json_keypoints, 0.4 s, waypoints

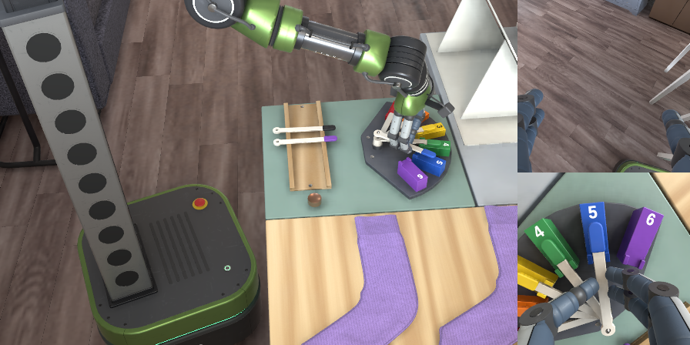R 510 -407 837, -7 -6 -100, -84 -53 9, 7, tips 0 -14 145, 12 10 146, -12 10 146. L 311 420 991, 69 13 -71, 18 -98 0, 126, tips 0 75 145, 12 -74 147, -12 -74 147. Base. Camera -58 -1256 1780, 20 67 -71, 93 -35 -7
{"right": {"points": [519.1, -399.7, 956.0, 521.4, -399.8, 835.3, 499.0, -414.0, 837.9], "thumb": [0.0, -13.5, 144.6], "index": [11.5, 9.9, 146.5], "middle": [-11.5, 10.5, 146.3]}, "left": {"points": [228.0, 405.0, 1076.0, 324.1, 348.2, 990.7, 298.2, 492.0, 990.8], "thumb": [0.0, 75.2, 145.4], "index": [11.5, -74.1, 146.5], "middle": [-11.5, -74.1, 146.5]}, "base": [0.0, 0.0, 0.000]}

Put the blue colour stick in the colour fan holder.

{"right": {"points": [520.0, -399.2, 947.9, 519.5, -401.0, 827.5, 502.7, -411.7, 829.4], "thumb": [0.0, 0.0, 138.5], "index": [11.5, -2.7, 140.7], "middle": [-11.5, -0.5, 141.6]}, "left": {"points": [228.0, 405.0, 1076.0, 324.1, 348.2, 990.7, 298.1, 492.0, 990.8]}, "base": [-0.1, 0.0, 0.000]}
